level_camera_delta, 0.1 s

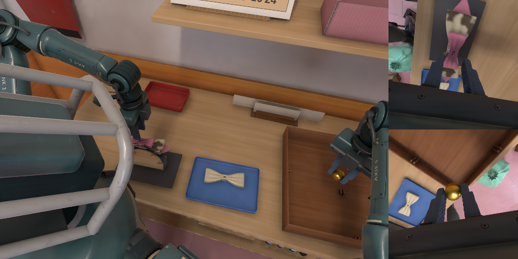R 376 550 307, -1 100 -1, 61 -1 -79, 26. L -163 577 466, 0 100 0, 22 0 98, 30. Base. Camera 783, 1 77 63, 100 -1 0

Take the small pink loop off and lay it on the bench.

R500500500500500500474 L500505500 B500500500
